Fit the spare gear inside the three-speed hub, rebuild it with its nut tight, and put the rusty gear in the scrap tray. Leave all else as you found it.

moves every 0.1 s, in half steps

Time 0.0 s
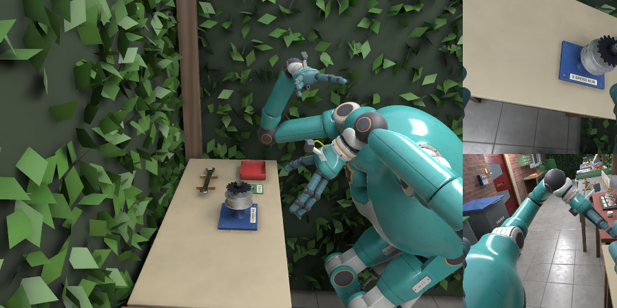C523 R569565543520506402403516481126t500425646i512574647m488574647e539632618 L538610459434572521498470596126t500575645i512426647m488426647e614598390

hold
B501501500
B503505498
B506510496
B508514495
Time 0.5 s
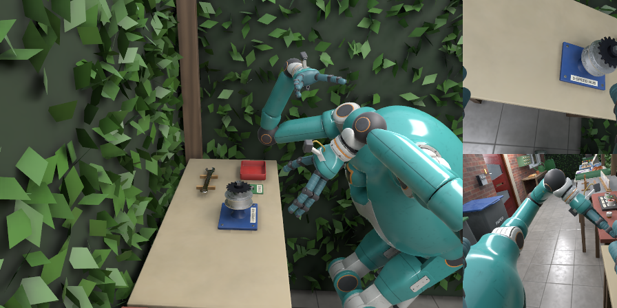C523 R568565542520506402403516481126t500425646i512574647m488574647e538632616 L537610459434572521499471596126t500575645i512426647m488426647e612598388

B511518494
B514522493
B516526491
B518529490
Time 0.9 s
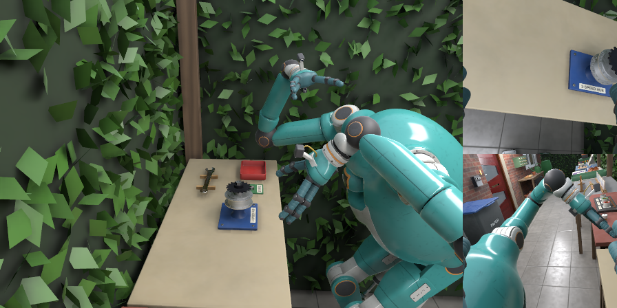C523 R563565533518506402403516484126t500425646i512574647m488574647e535632608 L530610450435572523501471596126t500575645i512426647m488426647e604598379

B519532489
B521534488
B522535487
B523536487
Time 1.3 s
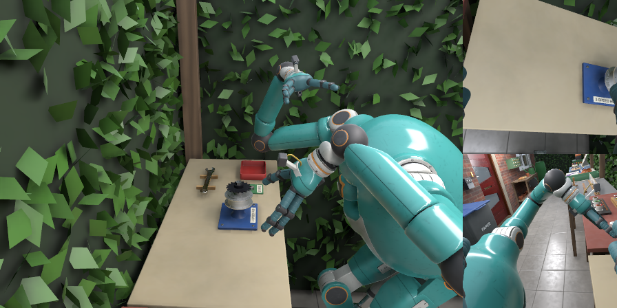C523 R556565521515506401402516487126t500425646i512574647m488574647e530632597 L521610440436572525504471595126t500575645i512426647m488426647e590598365

B522537487
B522537487
B522535488
B521534488
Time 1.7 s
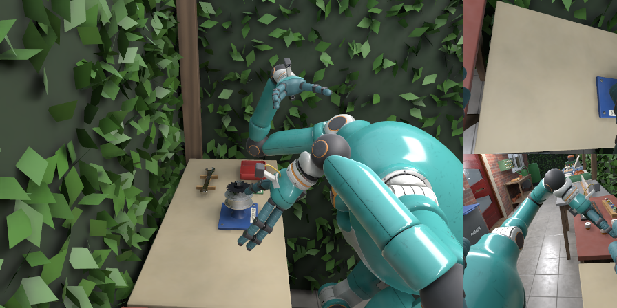C523 R546565506510506401402516491126t500425646i512574647m488574647e524632584 L507610426437572528508470595126t500575645i512426647m488426647e575598350

B520532489
B518529490
B516526491
B514523492
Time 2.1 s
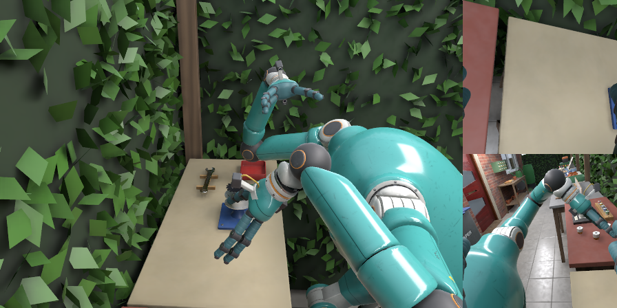C523 R538565495507507400401516494126t500425646i512574647m488574647e519632574 L496610417438573530511470595126t500575645i512426647m488426647e563598338

B511519493
B509515495
B506510496
B503505498
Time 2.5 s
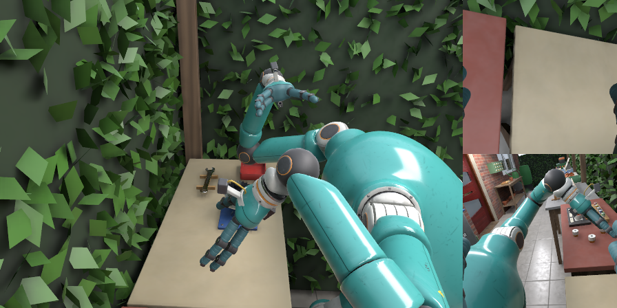C523 R534565490505507400401516496126t500425646i512574647m488574647e516632569 L491610412438572531513470595126t500575645i512426647m488426647e556598332

hold
hold
hold
hold
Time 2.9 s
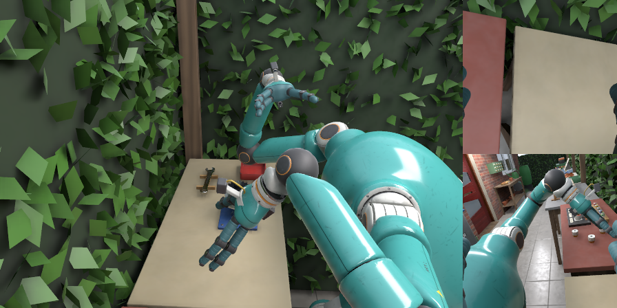C523 R534565490505506400401516496126t500425646i512574647m488574647e516632568 L491610412438572531513470595126t500575645i512426647m488426647e556598332

hold
R502492501e503492507 L500492500e500496500
R503480499e509478512 L502478501e500484500
R503466499e514464515 L502464501e502470501
R503456499501500503500e515452514 L501454498499500502500e504458500
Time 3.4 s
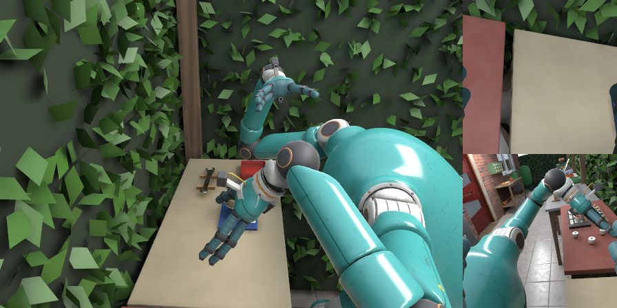C523 R535561490505506400401515496126t500425646i512574647m488574647e518627571 L491605412438572531513470595126t500575645i512426647m488426647e555595332

R504446500e513444513 L501444498e506448501
R504446500e513446510 L502446501502500501500e509444501
R502454501e515454507 L502454501e512446500
R500458500500500500500e517460503 L500458500e514446499
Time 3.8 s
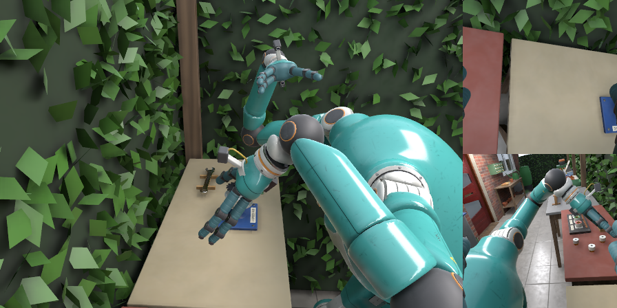C523 R535550490505507400401514496126t500425646i512574647m488574647e521615573 L491595412437571531513470595126t500575645i512426647m488426647e557583333

R503458499e518462501 L501458498499500502500e516444500
R503456499e520458502 L503454499e519438500
R503458499e522460502 L502458501e522436502
R502460501499500502500e525464501 L502460501e527430502
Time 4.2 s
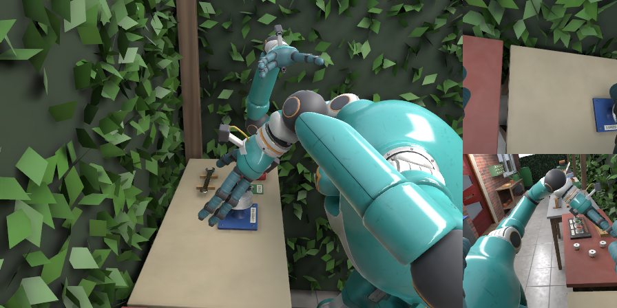C523 R536540489505507400401514496126t500425646i512574647m488574647e525606573 L492584412437571531514471595126t500575645i512426647m488426647e561569333

R500460500e528462500 L500460500e536416503
R497462501e529464502 L502466501501500498500e541406506
R495468501501500498500e535470500 L499470497e581342528
R493482500500500496500e540484499 L496484495499498497500e595302555
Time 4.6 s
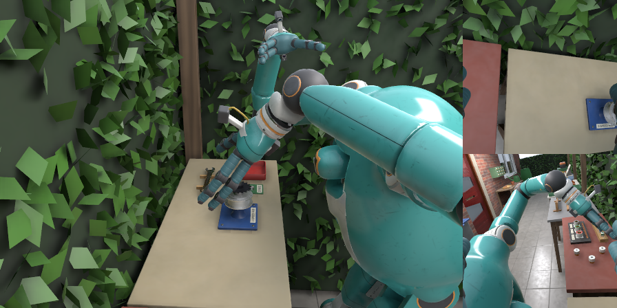C523 R535531489505507400401514495126t500425646i512574647m488574647e531598573 L491576412437571532514470594126t500575645i512426647m488426647e574544335

R492498502e529498502 L496502500e548376548
Re512506503 L495512504500500496500e504468516
R492504498 Le492508498
hold
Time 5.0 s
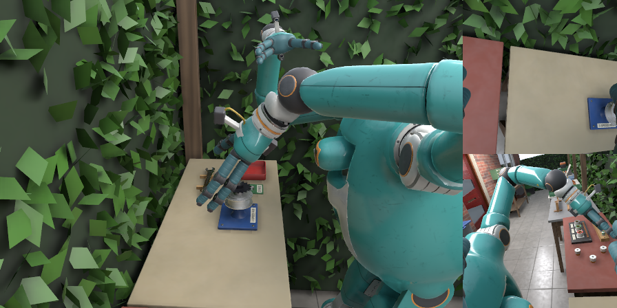C523 R534532490506506400401516495126t500425646i512574647m488574647e535599573 L490577412439573531512470595126t500575645i512426647m488426647e579528341

R504496500500500500500
hold
hold
hold
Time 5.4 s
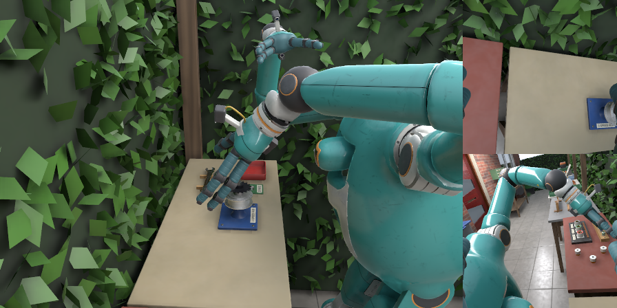C523 R534532490506506400401516495126t500425646i512574647m488574647e535598573 L491576412439573531512470595126t500575645i512426647m488426647e579528341

hold
hold
hold
hold
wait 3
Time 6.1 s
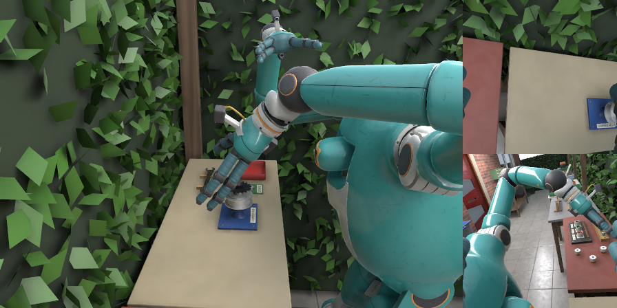C523 R534531490506506400401516495126t500425646i512574647m488574647e535598573 L491576412439573531512470595126t500575645i512426647m488426647e579529341

L501498498
L498498496501502503500
L494496491
L490496485502500501500
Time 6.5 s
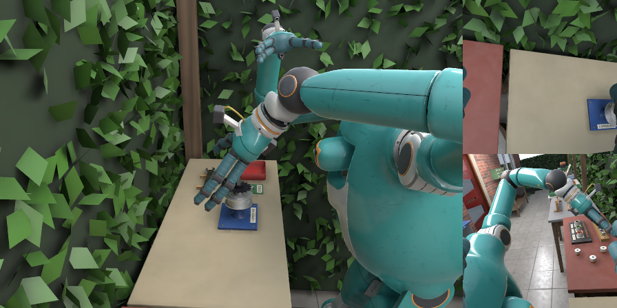C523 R534531490506506400401516495126t500425646i512574647m488574647e535598573 L490576411438572532513470594126t500575645i512426647m488426647e579531340

L487494483501500503500e498522487
L484494481502502504500e498528485
L481496477502504504500
L477498477503506502500
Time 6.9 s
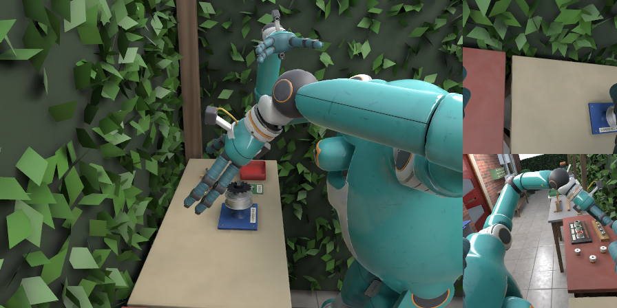C523 R534531490505506400401516496126t500425646i512574647m488574647e535598573 L486575406437570534516469594126t500575645i512426647m488426647e578539336

L476504478502508501500e483548482
L474508482502510501500e476560481
L472514488502512501500e463566487
L470520496503516499500e456570492
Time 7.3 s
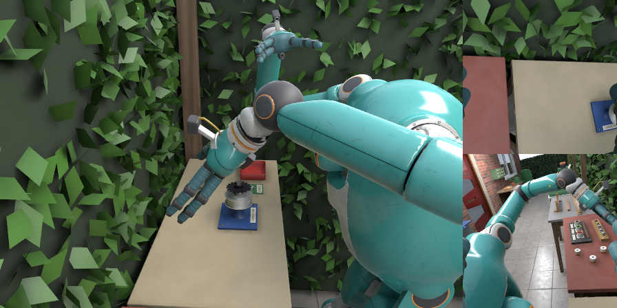C523 R534531490506506400401516496126t500425646i512574647m488574647e535598573 L481577403440569540523467592126t500575645i512426647m488426647e572551332

Re500498500 L470524507501520498500e449572499
L467528520501524498500e440574506
L465528535500526500500e431570517
L466528552498530499500e421566529
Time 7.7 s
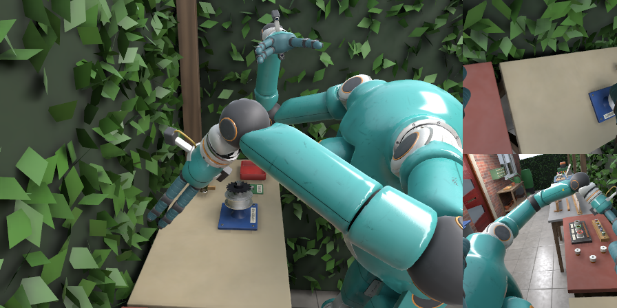C523 R534531490506506400401516496126t500425646i512574647m488574647e535598573 L473584409450570551541466585126t500575645i512426647m488426647e559567334

L468524567496536500500e414558541
R500500500 L471522583495540501500e410550553
L476520598492544502500e407540565
L483512609491548504500e407528577
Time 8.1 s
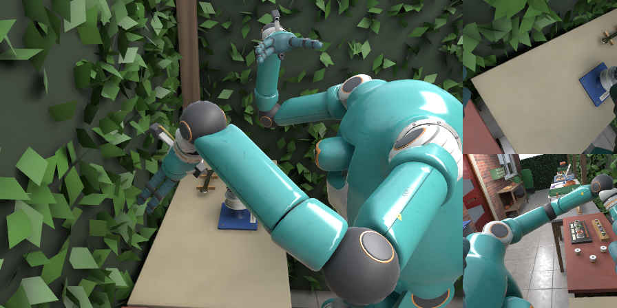C523 R534531490506506400401516495126t500425646i512574647m488574647e535598573 L468588428468572561566471569126t500575645i512426647m488426647e539579346

L491508619488550504500e409514588
L503508626485552505500e412504599
L513500629483554508500e419492607
L523500631480556509500
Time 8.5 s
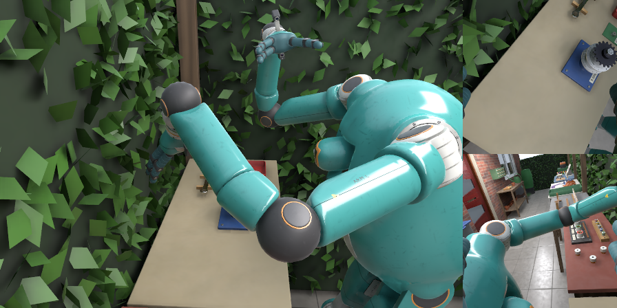C523 R534531490506506400401516495126t500425646i512574647m488574647e535598573 L470590456490579561590481540126t500575645i512426647m488426647e520580367

L533498627478556510500
L541496621477556512500
L548496613474554512500
L553496602473550514500
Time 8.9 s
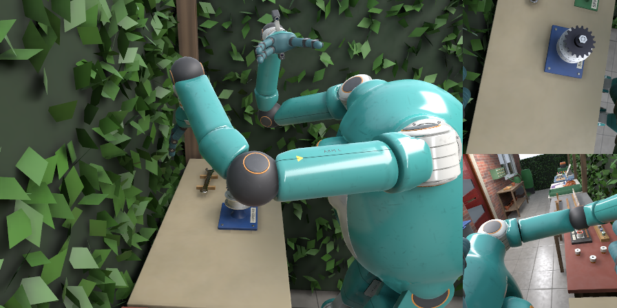C523 R534531490506506400401516495126t500425646i512574647m488574647e535598573 L480590482506589545600493501126t500575645i512426647m488426647e509572394

L554496591473548514500
L555496580474546512500
L554498570474542512500
L549498558476538513500
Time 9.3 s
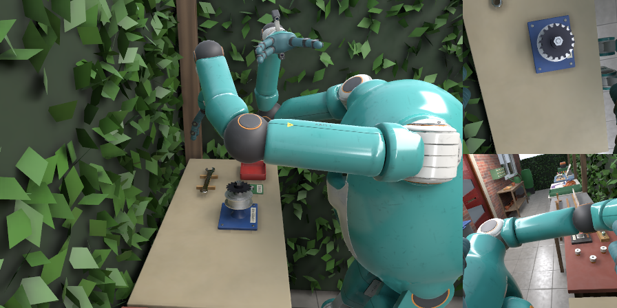C523 R534531490506506400401516495126t500425646i512574647m488574647e535598573 L492589499508597524595500468126t500575645i512426647m488426647e507563417

L545498549478534513500
L541500541479530511500
L536500533480524509500
L530500528483520508500
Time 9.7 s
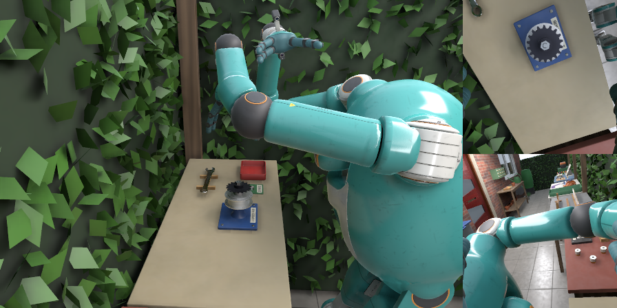C523 R534531490506506400401516495126t500425646i512574647m488574647e535598573 L501589507503600507586501448126t500575645i512426647m488426647e511556432

L524500519486516508500
L516500512490512505500
L509500508493508503500
L504500505
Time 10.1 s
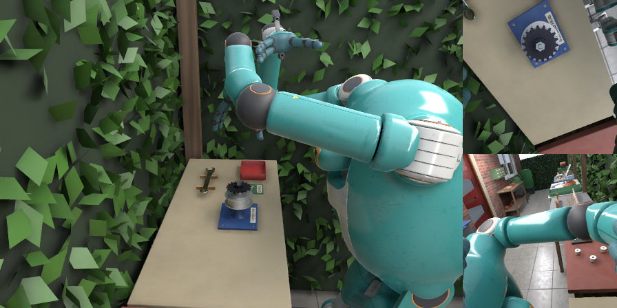C523 R534531490506506400401516495126t500425646i512574647m488574647e535598573 L504589509500600500581500442126t500575645i512426647m488426647e514553439

hold
hold
R499502502503502499500t500508500i500492500m500492500
R498504503t500512500i500488500m500488500
Rt500511500i500489500m500489500
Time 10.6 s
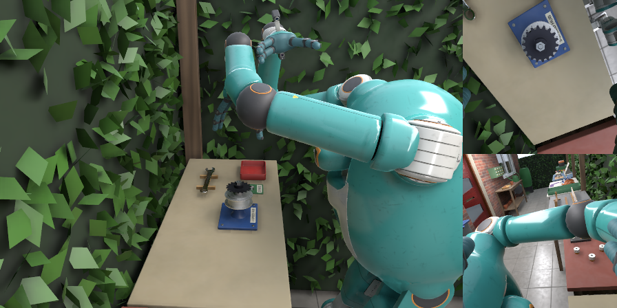C523 R534532490505507400401516497118t500432646i512567647m488567647e535598574 L504589509500600500581500442126t500575645i512426647m488426647e514553439

Rt500509499i500490499m500490499
Rt500507500i500489500m500489500
Rt500506500i500489500m500489500
Rt500506500i500488500m500488500
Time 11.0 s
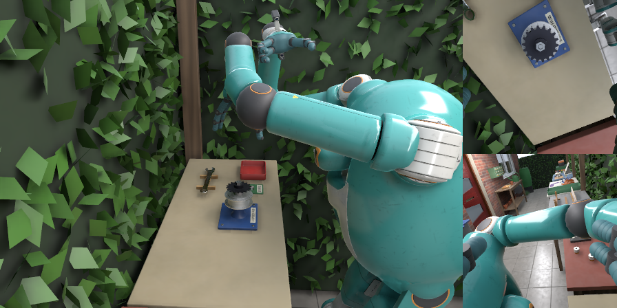C523 R534532490505507400401516497095t500442646i512554647m488554647e535598574 L504589509500600500581500442126t500575645i512426647m488426647e514553439

Rt500507500i500489498m500489498
Rt500507499i500489493m500489493
Rt500508500i500488488m500488488
Rt500508498i500488486m500488486
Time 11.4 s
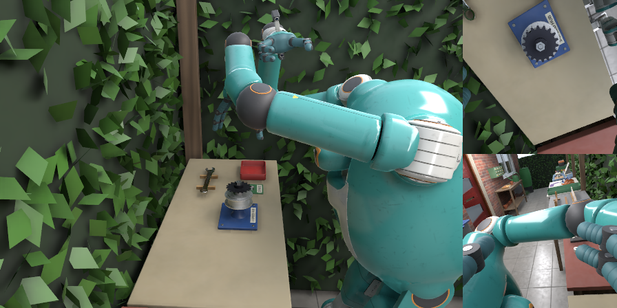C523 R534532490505507400401516496075t500449645i512541643m488541643e535598574 L504589509500600500581500442126t500575645i512426647m488426647e514553439

Rt500509495i500489490m500489490
Rt500509492i500497495m500497495
Rt500510488i500497498m500497498
Rt500512488
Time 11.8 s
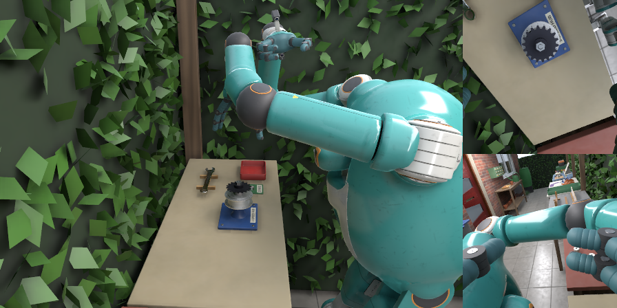C523 R534532490505507400401516496051t500462638i512530631m488530631e535598574 L504589509500600500581500442126t500575645i512426647m488426647e514553439

Rt500510494i500497499m500497499
Rt500507503i500492498m500492498
Rt500496503i500499500m500499500
Rt500498498
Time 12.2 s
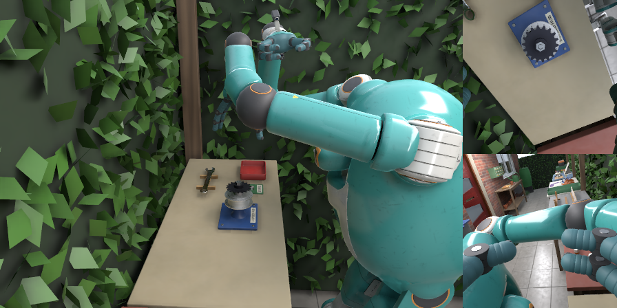C523 R534532490505507400401516496037t500471634i512525630m488525630e535598574 L504589509500600500581500442126t500575645i512426647m488426647e514553439

R499500506500502500500t500499495 L502504501t500492500i500508500m500508500
R499502521503504499500t500502496 L502512501t500488500i500512500m500512500
R499504544507508497500i500498499m500498499 L500518500t500489500i500511500m500511500e497502493
R498506573510516495500t500501499i500501500m500501500 L500522500t500491500i500511500m500511500e496500491
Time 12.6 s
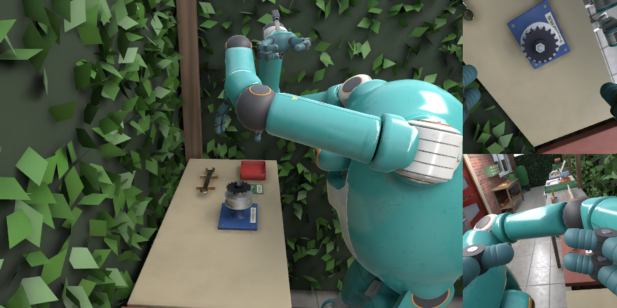C523 R534532495501509400401517500040t500470630i512527630m488527630e538598577 L504592509500600500581500442111t500565646i512437647m488437647e513554438

R497508594515520495500t500501500 L501524498t500493500i500511500m500511500e498500492
R496510603516522496500 L503524499t500494500i500511500m500511500e498500492
R492512605518524494500 L500524500t500494500i500511500m500511500e499500495
R486520604516524493500 L500528500t500494500i500511500m500511500e498504496
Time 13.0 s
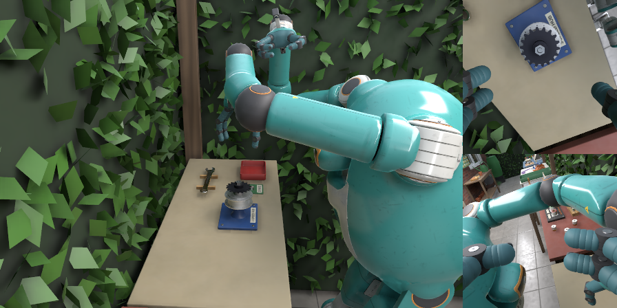C523 R533534515487519403403520516040t500471629i512528630m488528630e550595590 L504596509500600500581500442093t500557646i512448647m488448647e513554437

R483526602516526493500 L500524500t500493500i500511500m500511500e499502495
R476536598519530493500 L501524498t500492500i500511500m500511500
R468542588519530493500 L500524500t500491500i500512500m500512500
R458552580518530494500e566506530 L500524500t500491500i500512500m500512500
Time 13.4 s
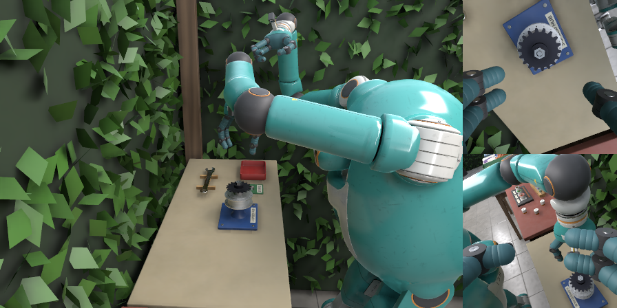C523 R527543539467534412412522541040t500471630i512528630m488528630e562596597 L505602509500600500581500442069t500548646i512462647m488462647e512556436

R452562571518532494500e568512527 L500524500t500491500i500512500m500512500
R449568558518532494500e552518515 L500524500t500491500i500513500m500513500
R444574543516532496500e554518514 L500526500t500489500i500512500m500512500
R438578533515532495500e552520511 L500524500t500488500i500506500m500506500
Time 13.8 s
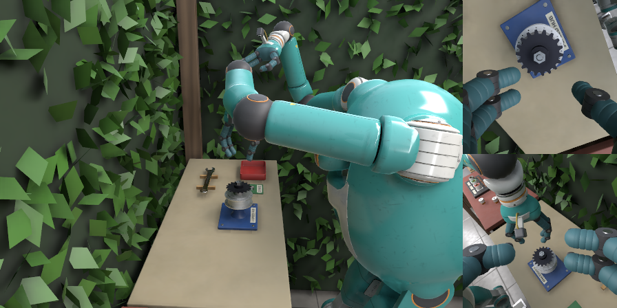C523 R515558553449546427425519564040t500471630i512528630m488528630e575599601 L504608509500600500581500442044t500537646i512476647m488476647e512559436

R436580524512530496500e533526499 L501524498t500487499i500504499m500504499
R435582514513528498500 L500522500t500487499
R433586506511526497500 L500526500t500493498i500507498m500507498
R433584506511526497500 L500524500t500498500i500501500m500501500
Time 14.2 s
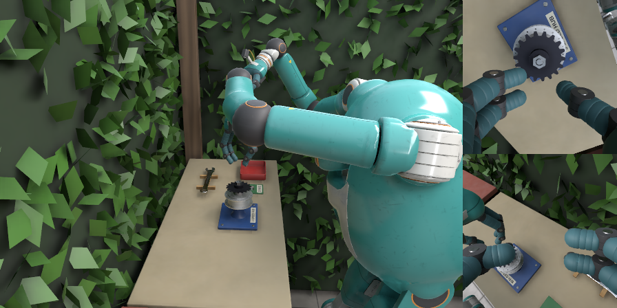C523 R501577558437554444441514579040t500471630i512528630m488528630e581606600 L505613509500600500581500442025t500523645i512481646m488481646e511562435

R434584505510528499500 L500524500t500496499i500503500m500503500
R434582505510528499500 L500524500t500487496i500507498m500507498
R434582505510528499500e493532481 L503524499t500499500i500499500m500499500
R434584505509528501500e488534477 L500522500t500502502i500497501m500497501
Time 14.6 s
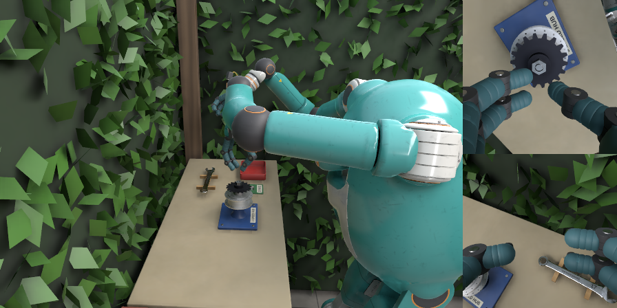C523 R486596560428559463459508591040t500471630i512528630m488528630e581612597 L505619509500600500581500442012t500515643i512486645m488486645e511565435

R432582503509526501500e485534475 L500516500
R434578505509526501500e480532471 L500506500t500502501
R447566503507522500500
R464548502504516500500
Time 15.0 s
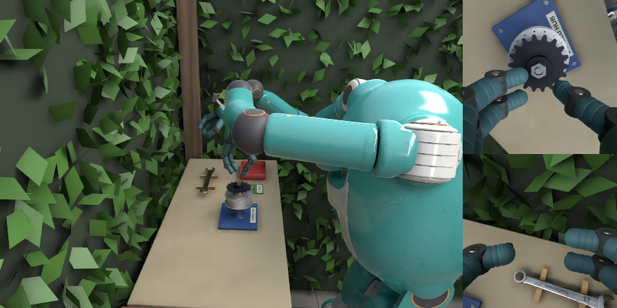C523 R473612561423561478474502597040t500471630i512528630m488528630e577619591 L505621509500600500581500442022t500521646i512481647m488481647e511566435

R478526501503510502500
R490510501
hold
hold
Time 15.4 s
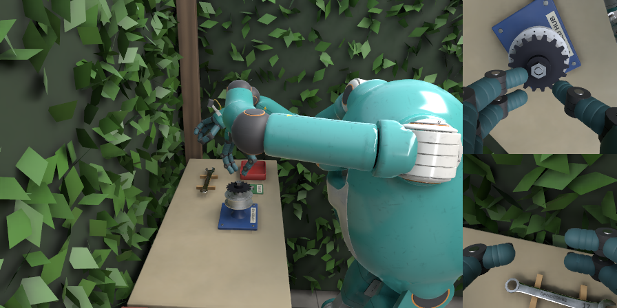C523 R469617561422560484480500598040t500471630i512528630m488528630e576620590 L505621509500600500581500442022t500520645i512481647m488481647e511566435

L502512501
L503526502500496500500
L503532502
L502532501500496500500
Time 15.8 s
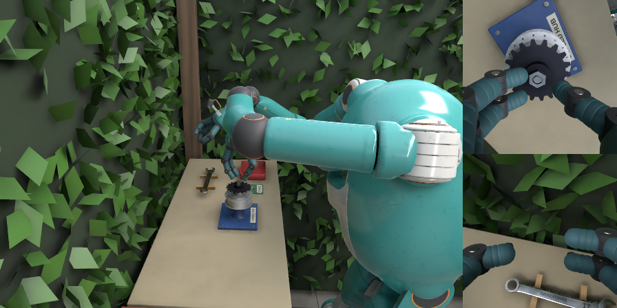C523 R469617561422560484480500598040t500471630i512528630m488528630e576620590 L505626510500600500582500443022t500520645i512481647m488481647e511568435

L500526500
L500520500
L500510500
L500504500
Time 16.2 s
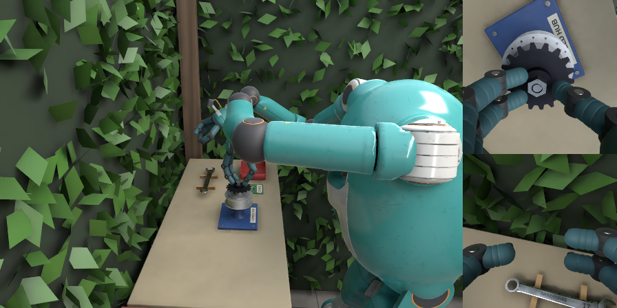C523 R469617561422560484480500598040t500471630i512528630m488528630e576620590 L505630510500600500583500444022t500520645i512481647m488481647e511571435

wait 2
Lt500496500i500504500m500504500
Lt500495500i500505500m500505500
Li500505500m500505500
Lt500495500i500501500m500501500
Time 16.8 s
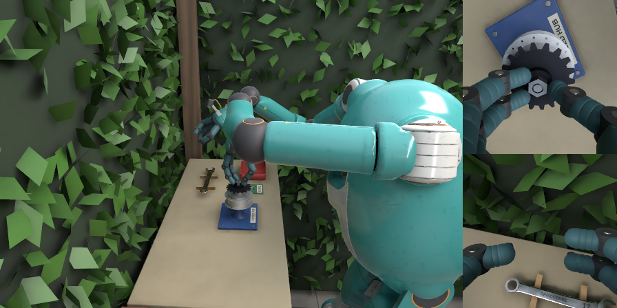C523 R469617561422560484480500598040t500471630i512528630m488528630e576620590 L505630510500600500583500444015t500516645i512484647m488484647e511571435

Lt500495500
hold
Lt500498499i500504499m500504499
Lt500495497i500508497m500508497
Lt500490495i500511496m500511496
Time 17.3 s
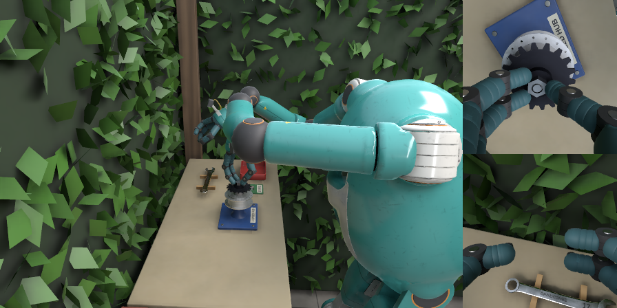C523 R469617561422560484480500598040t500471630i512528630m488528630e576620590 L505630510500600500583500444011t500513645i512485647m488485647e511571435

Lt500489495i500511496m500512496
L502500501500494500500t500489495i500511496
L502500501500456500500
L502500501500414500500
L502500501500394500500
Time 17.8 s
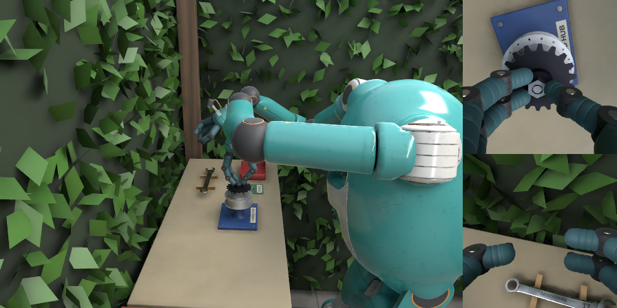C523 R469617561422560484480500598040t500471630i512528630m488528630e576620590 L505630510500600500597500474011t500513645i512486647m488484647e511571435

L500500500499392502500
L500500500499392502500
L500500500502390501500
L502500501502390501500
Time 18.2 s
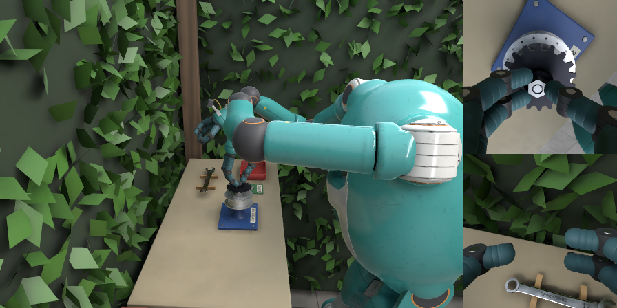C523 R469617561422560484480500598040t500471630i512528630m488528630e576620590 L505630510499600500590501544011t500513645i512485647m488484647e511571436

L499500502500390500500
L501500503500392500500e501510503
L499500502502392501500
L500500500502392501500
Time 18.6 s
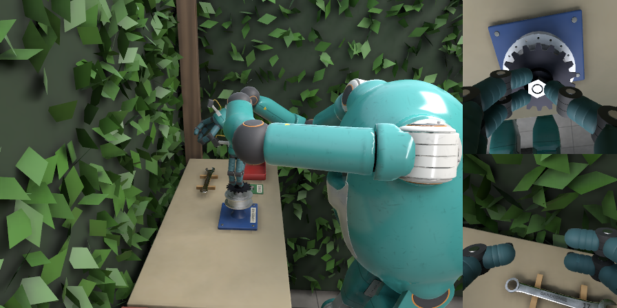C523 R469617561422560484480500598040t500471630i512528630m488528630e576621590 L505630510500600500519500598011t500513645i512485647m488484647e511572436

L500500500502390501500
L500500500500392500500
L500500500500390500500
L500502500502392501500
